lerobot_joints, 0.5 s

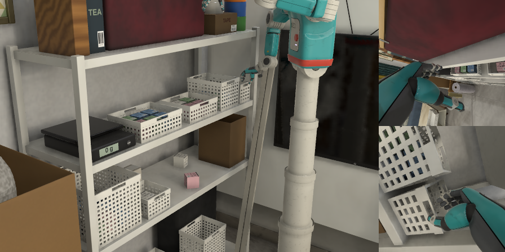R joints 9 76 -92 90 -38 -62 146, 155 -412 452, 15 -36 -92, 84 -45 31, 25, tips 10 13 82, 14 49 83, 3 49 83, -8 49 81, -18 51 72. L joints 101 3 -69 70 -121 98 -119, 402 -41 829, 0 0 -100, -100 0 0, 63, tips 10 8 81, 14 -69 82, 3 -70 83, -8 -70 80, -19 -69 68. Torso joints 743. Camera 741 1716 932, -13 -94 -31, -99 14 0
{"right_j1.pos": 9.4, "right_j2.pos": 75.8, "right_j3.pos": -91.6, "right_j4.pos": 90.1, "right_j5.pos": -37.7, "right_j6.pos": -62.2, "right_j7.pos": 146.2, "right_grip.pos": 40, "right_thumb_x.pos": 10.2, "right_thumb_y.pos": 13.4, "right_thumb_z.pos": 82.3, "right_index_x.pos": 13.9, "right_index_y.pos": 48.7, "right_index_z.pos": 83.0, "right_middle_x.pos": 2.6, "right_middle_y.pos": 48.7, "right_middle_z.pos": 82.7, "right_ring_x.pos": -8.2, "right_ring_y.pos": 49.5, "right_ring_z.pos": 80.5, "right_little_x.pos": -18.4, "right_little_y.pos": 50.6, "right_little_z.pos": 71.8, "left_j1.pos": 101.4, "left_j2.pos": 2.7, "left_j3.pos": -69.4, "left_j4.pos": 70.5, "left_j5.pos": -120.9, "left_j6.pos": 97.8, "left_j7.pos": -119.1, "left_grip.pos": 100, "left_thumb_x.pos": 9.9, "left_thumb_y.pos": 7.6, "left_thumb_z.pos": 81.3, "left_index_x.pos": 13.9, "left_index_y.pos": -69.4, "left_index_z.pos": 82.1, "left_middle_x.pos": 2.6, "left_middle_y.pos": -69.7, "left_middle_z.pos": 82.7, "left_ring_x.pos": -8.3, "left_ring_y.pos": -70.2, "left_ring_z.pos": 80.2, "left_little_x.pos": -18.6, "left_little_y.pos": -68.6, "left_little_z.pos": 67.6, "t1.pos": 742.8}

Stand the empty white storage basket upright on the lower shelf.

{"right_j1.pos": 8.4, "right_j2.pos": 67.3, "right_j3.pos": -91.2, "right_j4.pos": 75.2, "right_j5.pos": -40.3, "right_j6.pos": -57.6, "right_j7.pos": 151.3, "right_grip.pos": 41, "right_thumb_x.pos": 10.3, "right_thumb_y.pos": 13.1, "right_thumb_z.pos": 82.4, "right_index_x.pos": 13.9, "right_index_y.pos": 48.9, "right_index_z.pos": 83.0, "right_middle_x.pos": 2.6, "right_middle_y.pos": 48.8, "right_middle_z.pos": 82.7, "right_ring_x.pos": -8.3, "right_ring_y.pos": 48.7, "right_ring_z.pos": 80.5, "right_little_x.pos": -18.4, "right_little_y.pos": 50.5, "right_little_z.pos": 71.8, "left_j1.pos": 101.4, "left_j2.pos": 2.7, "left_j3.pos": -69.4, "left_j4.pos": 70.6, "left_j5.pos": -120.9, "left_j6.pos": 97.8, "left_j7.pos": -119.0, "left_grip.pos": 100, "left_thumb_x.pos": 9.9, "left_thumb_y.pos": 7.6, "left_thumb_z.pos": 81.3, "left_index_x.pos": 13.9, "left_index_y.pos": -69.4, "left_index_z.pos": 82.1, "left_middle_x.pos": 2.6, "left_middle_y.pos": -69.7, "left_middle_z.pos": 82.7, "left_ring_x.pos": -8.3, "left_ring_y.pos": -70.2, "left_ring_z.pos": 80.2, "left_little_x.pos": -18.6, "left_little_y.pos": -68.6, "left_little_z.pos": 67.6, "t1.pos": 742.8}
